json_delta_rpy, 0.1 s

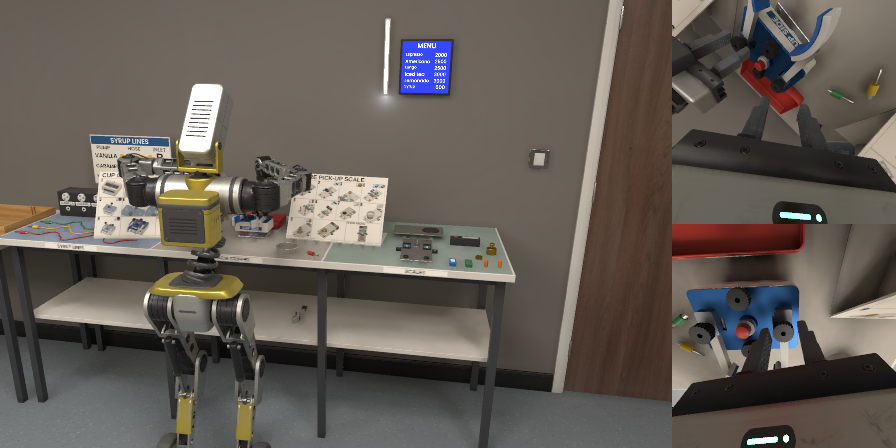R 551 -78 977, 1 -1 -100, 16 -99 1, 36. L 477 59 1039, 62 -24 -75, -26 84 -48, 39. Base. Camera -1620 -679 1591, 95 13 -29, 13 -99 1

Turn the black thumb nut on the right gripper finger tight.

{"right": {"rotation": {"roll": 0.0, "pitch": 0.0, "yaw": 11.6}}}
